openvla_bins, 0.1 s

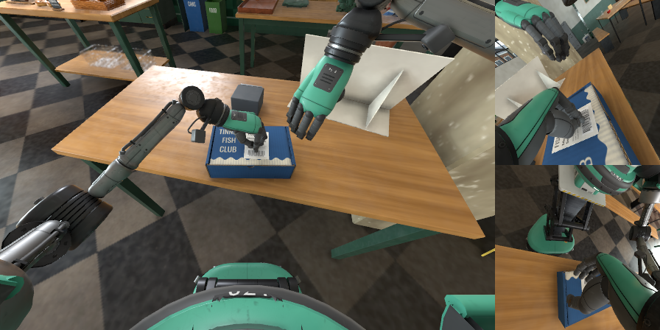R 157 -93 387, 14 33 93, -60 78 -18, 40, tips 15 19 124, 21 75 126, 4 75 126, -13 75 122, -28 77 109. L 25 -51 502, 28 55 79, -96 19 21, 0, tips 11 -48 120, 20 -45 124, 2 -50 125, -13 -51 122, -28 -53 109. Base. Head 0 46. Camera 1265, 0 -58 -81

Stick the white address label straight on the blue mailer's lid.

140 123 127 124 137 145 107 128 128 128 128 128 128 128 128 128 128 128 128 128 128 128 128 130 126 128 128 128 1 128 128 128 128 128 128 128 128 128 128 128 128 128 128 128 128 128 128 128 128
